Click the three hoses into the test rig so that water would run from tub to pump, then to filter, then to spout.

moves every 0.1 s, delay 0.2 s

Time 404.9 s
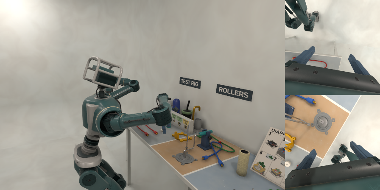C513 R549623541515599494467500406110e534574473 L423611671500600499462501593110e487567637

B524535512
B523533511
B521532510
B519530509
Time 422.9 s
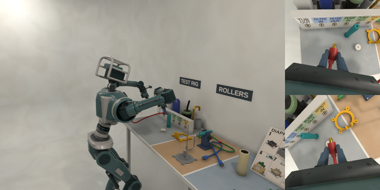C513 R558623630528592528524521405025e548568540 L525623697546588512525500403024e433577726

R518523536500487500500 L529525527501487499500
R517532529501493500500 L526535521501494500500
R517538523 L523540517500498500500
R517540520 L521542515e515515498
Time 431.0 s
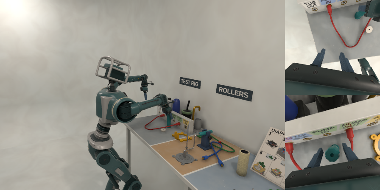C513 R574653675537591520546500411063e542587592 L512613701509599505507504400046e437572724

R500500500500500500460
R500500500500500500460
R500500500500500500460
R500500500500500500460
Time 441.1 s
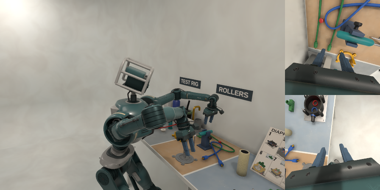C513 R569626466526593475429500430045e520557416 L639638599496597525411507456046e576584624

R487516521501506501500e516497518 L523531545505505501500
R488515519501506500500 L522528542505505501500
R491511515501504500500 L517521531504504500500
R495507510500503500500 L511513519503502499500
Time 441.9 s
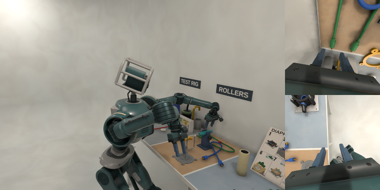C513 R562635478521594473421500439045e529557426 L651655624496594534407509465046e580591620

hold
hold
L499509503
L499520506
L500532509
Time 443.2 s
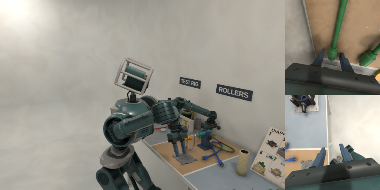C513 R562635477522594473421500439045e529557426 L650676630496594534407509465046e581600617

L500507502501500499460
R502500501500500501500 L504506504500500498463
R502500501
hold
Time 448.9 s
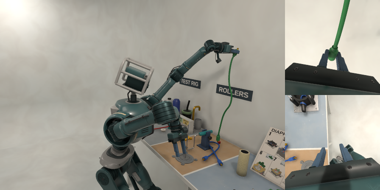C513 R562635478521594473421500439045e529557426 L664496567594517528471501596024e567538584

hold
hold
hold
hold
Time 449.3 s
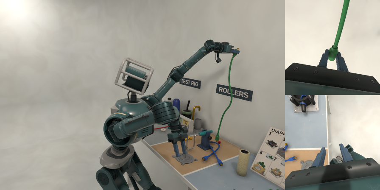C513 R562635478521594473421500439045e529557426 L664496567594517528471501596024e567538583

hold
hold
hold
hold
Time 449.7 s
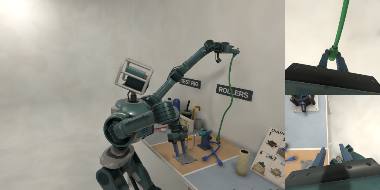C513 R562635478521594473421500439045e529557426 L664496567594517528471501596024e567538583

hold
hold
hold
hold
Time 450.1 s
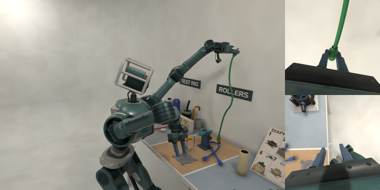C513 R562635478521594473421500439045e529557426 L664496567594517528471501596024e567538583

hold
hold
hold
hold
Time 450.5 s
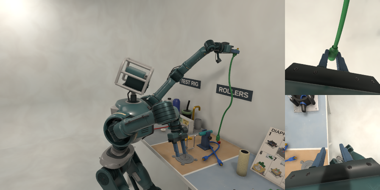C513 R562635478521594473421500439045e529557426 L664496567594517528471501596024e567538583

hold
hold
hold
hold
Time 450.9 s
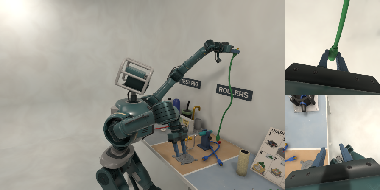C513 R562635478521594473421500439045e529557426 L664496567594517528471501596024e567538583

hold
L497500492500501500500
L493500482500503500500
L488500468500506500500
L483501458500507500500
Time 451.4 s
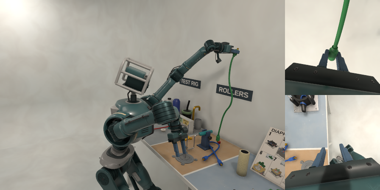C513 R562635478521594473421500439045e529557426 L664496564595517527472501596024e567537583

L480502451500508500500
L479502448500509500500e493493490
L479502448500510500500e492493487
L479502448500509500500e494495484
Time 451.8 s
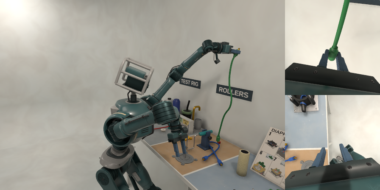C513 R562635478521594473421500439045e529557426 L657497546597517516483501599024e565535580

L479502448500509501500
L479502448501509500500
L478502448500509500500
L479502448500509500500
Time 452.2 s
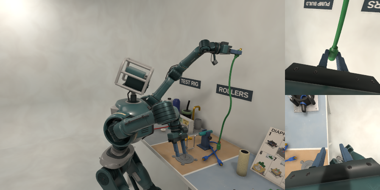C513 R562635478521594473421500439045e529557426 L648498523598518503497501600024e562533573

L479502448500510500500
L479503449500510500500
L479504452500509500500
L482508457500507500500
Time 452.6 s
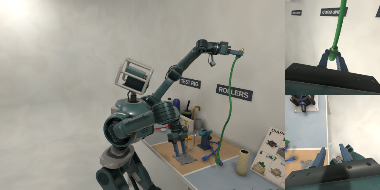C513 R562635478521594473421500439045e529557426 L637500497598518488513500599024e560533562

L487517468500505500500
L493526482501503500500
L498534499501501503500
L500538512501498506500
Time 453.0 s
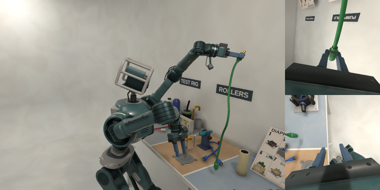C513 R562635477521594473421500439045e529557426 L632505484596518480520500598024e560534557

L500539523502495510500
L499540531502493514500
L499539535502492517500
L499538536502492518500
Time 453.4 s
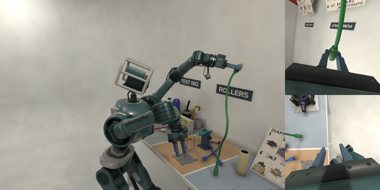C513 R562635477521594473421500439045e529557426 L631521490595528485516500599024e564535568

L499538536502491518500
L498539537502491517500
R503500501 L498539536501492517500
R508500503 L498539535500492517500
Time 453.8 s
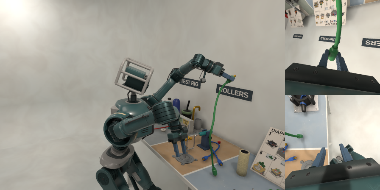C513 R562635478521594473421500439045e529557426 L630538506586552497503500600024e568538578

R515500505 L497540534499492517500
R520500506 L497540534499492516500
R524500507 L497540534499492516500e507513523
R525500508 L497540533498492516500e506514523
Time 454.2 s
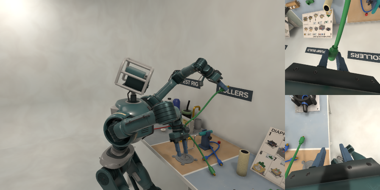C513 R567635479521594473421500439045e532558428 L629555521570571506491500600024e572543588

R526501508 L497540532498492516500e507517524
R526500508 L497540532497492516500e507518524
R525500508 L497538531497493515500
R523500507 L496535528497493514500
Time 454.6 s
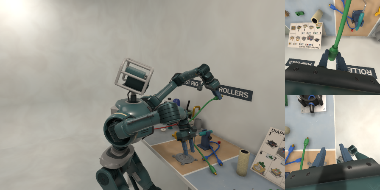C513 R578635483520594473421499439045e537560434 L627572536551585511479500598024e575550599

R517500505 L497526521497495510500
R511500503 L498516513498497507500
R505500502 L499508506
L500502502500499501500
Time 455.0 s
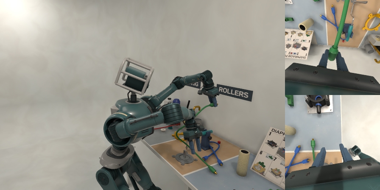C513 R586635485520594473421499439045e540562438 L626586547535593510471501596024e576557607

hold
hold
hold
hold
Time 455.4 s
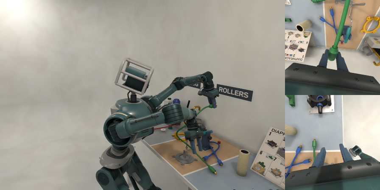C513 R587635486521594473421500439045e540562438 L626587548532594510469500595024e576557607

hold
hold
hold
R506503502502501501500
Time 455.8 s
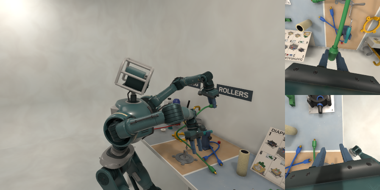C513 R587635486521594473421500439045e540562438 L626587548533594510469500595024e576557607

R513508506503502502500
R522514511505503504500
R530518515507504505500
R535521518509505505500
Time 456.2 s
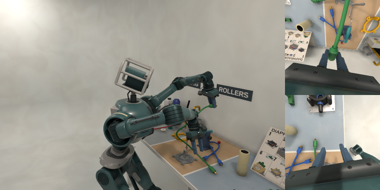C513 R591637487518595475420500440045e544567441 L626587547533594510469500595024e576557607

R536522519510505505500
R536522518509505505500
R534520516508505505500
R525515513507503503500
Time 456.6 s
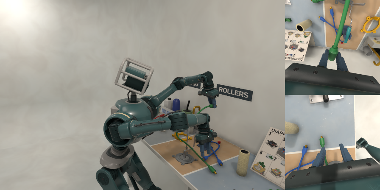C513 R606646495508599487415500447045e551580451 L626587548533594510469500595024e576557607

R516509509505502501500
R509504504
hold
R501500500500500500500
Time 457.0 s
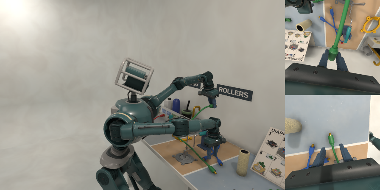C513 R615652500502600495413500451045e554587460 L626587547533594510469500595024e576557607

hold
hold
R500509500
R500519498
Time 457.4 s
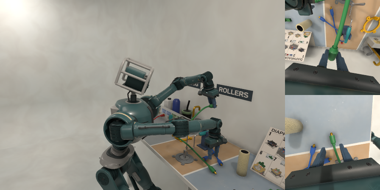C513 R616652500502600496413500451045e554587460 L626587547533594510469500595024e576557607

R500529497
R501534497501500500500
R500532498
R500525499
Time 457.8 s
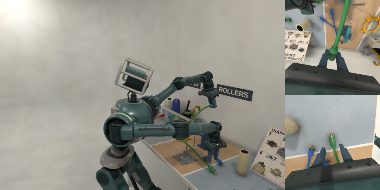C513 R616663499502600496413500451045e554594460 L626587548533594510469500595024e576557607

R500517499
R500511500
R500506500
hold
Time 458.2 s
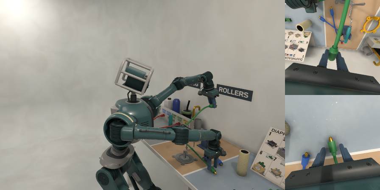C513 R616671499502600496413500451045e554599461 L626587548533594510469500595024e576557607

hold
R500499500500500500460
R500499500500500500460
R500500500500500500460
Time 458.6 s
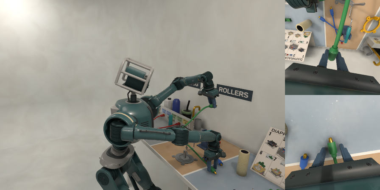C513 R616672499502600496413500451045e554599461 L626587548533594510469500595024e576557607

hold
R500500499
hold
hold
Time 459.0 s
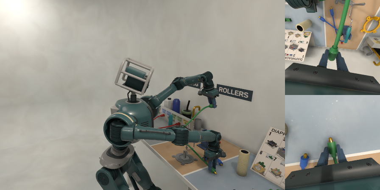C513 R616672499502600496413500451024e554599461 L626587548533594510469500595024e576557607

hold
R500495500 L500495500
R500488500 L499489500
R498477498499498500500 L498482500500502500500
R494467496498496499500 L497478500500504500500
R490458493497493498500e495467482 L494481499500507500500
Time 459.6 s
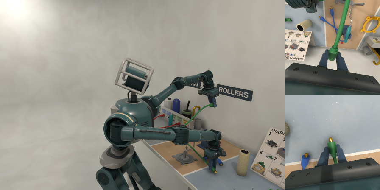C513 R616667498502600496414500450024e554596459 L626583548533594510470500596024e575556606

R485453489496490498500e492463478 L491486499500510500500
R482450487496487498500e488461476 L490490499500512500500
R480449486496486497500 L489493499500513500500
R479449486495486497500 L488497499501514500500
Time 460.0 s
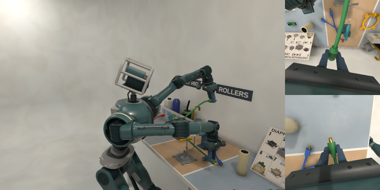C513 R611650495507599492420501440024e551580450 L623576547534594506482500598024e574554607

R477452485495485497500 L487501499500514500500
R473457482496485496500 L485513499500514501500
R468462478496486496500 L482528499500513501500e497513520
R462468476496486496500 L479541499500513500500e496518523
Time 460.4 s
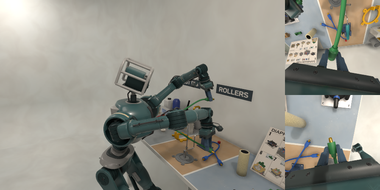C513 R601629488515598488435500424024e542566438 L617576547534594499502500600024e573557612

R460472475496486495500 L477548499500514500500e497523523
R460474475497486495500 L477550499500514501500e498525521
R463476476497487496500 L479546499500512501500e497521518
R472482482498490498500 L484535499500509501500
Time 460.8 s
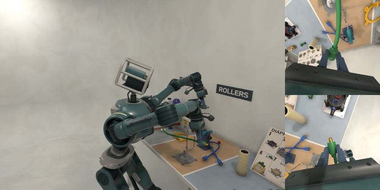C513 R585615478527595487453501412024e526558422 L608594546534594492523500597024e571566621

R482489488499493499500 L490523500500506500500
R492495495 L496511500500503500500
L499503500
R500500500
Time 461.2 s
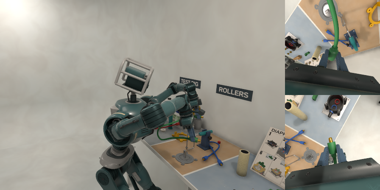C513 R575608471532594488465500406024e517557414 L602608546532594488534500594024e570571625

hold
hold
hold
hold
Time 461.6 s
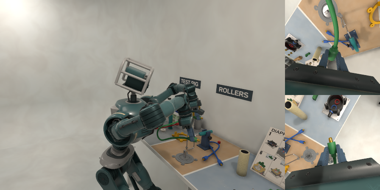C513 R574608471532594488465500406024e517557414 L602608546532594488535500594024e570571625

hold
B499502504
B497505512
B495510523
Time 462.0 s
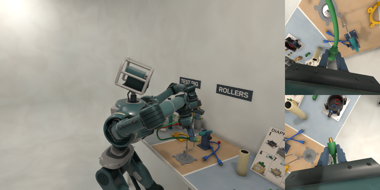C513 R575608471532594489465500406024e518557414 L602608546532594488534500594024e570571626

B493514534
B491519544
B489522552
B487525560
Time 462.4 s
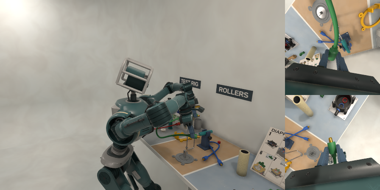C513 R579608486533594492474500403024e527557424 L599608564533594491525500597024e559571640

B485528567
B484530573
L499500501 B483531577
B483532579
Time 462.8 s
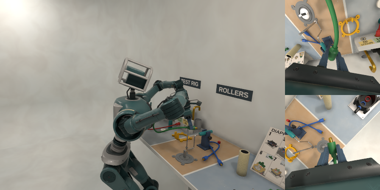C513 R582608519534594498494500400024e544557448 L587608599534594498505500600024e533571666

B483532578
B482532578
B483531575
B484530572
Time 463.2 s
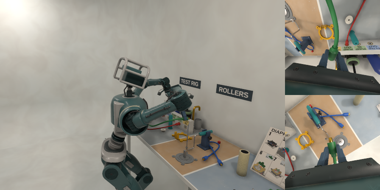C513 R578608558533594506518500402024e558557480 L563608637534594506482500598024e495571689

B486527566
B487525560
B489521551
B491517541
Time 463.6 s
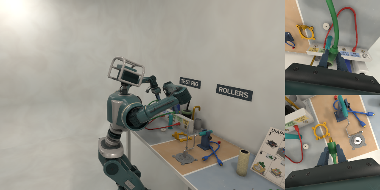C513 R567608590531594513537500407024e563557509 L537608664532594513462500593024e459571701

B494513531
B496509522
B498504511
hold
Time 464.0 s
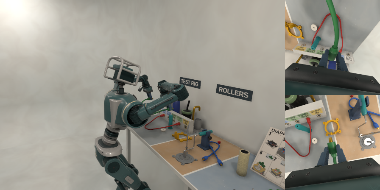C513 R559608604530594516546500411024e564557524 L522608675530594516453500588024e441571704

hold
hold
hold
hold
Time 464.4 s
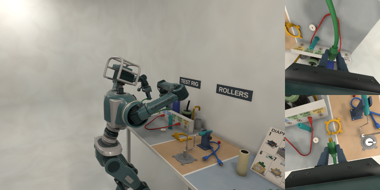C513 R559608605530594516547500412024e564557524 L521608675530594516453500588024e440571704

hold
hold
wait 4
R505503506 L506503504
R511506514 L515506509
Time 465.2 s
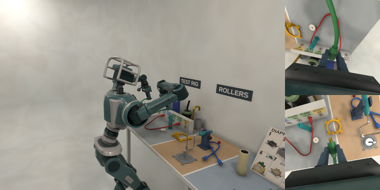C513 R559608605530594516547500412024e564557524 L521608675530594516453500588024e440571704

R519511526 L526511515
R526516534 L534516519
R527523534 L536523521501501500500
R525529531 L533529520
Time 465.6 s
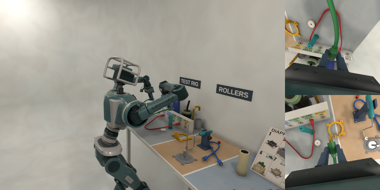C513 R566612615529594515547500412024e566560533 L531612681530594516452500588024e447572704

R521535524 L527535516e517508500
R518540519e505518518 L522539512e515509500
R517542517501500500500 L520541511e514513501
R516542516 L519542511e516514500
